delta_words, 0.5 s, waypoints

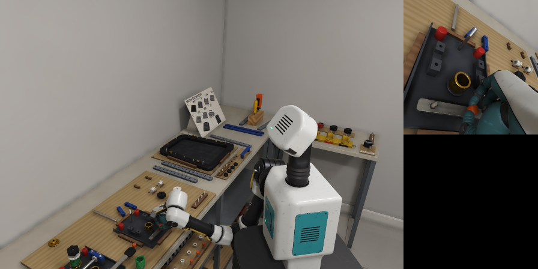R -160 937 1061, 0 100 0, -66 0 75, 2, tips 20 35 105, 18 58 109, 6 46 62, -10 44 56, -22 42 51. Base. Camera 1773, 1 42 91, 100 -2 0

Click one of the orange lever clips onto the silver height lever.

R up 1 tipaway 0 open 13t499490501i499509499m500498507r500499504l501498504 B500500500
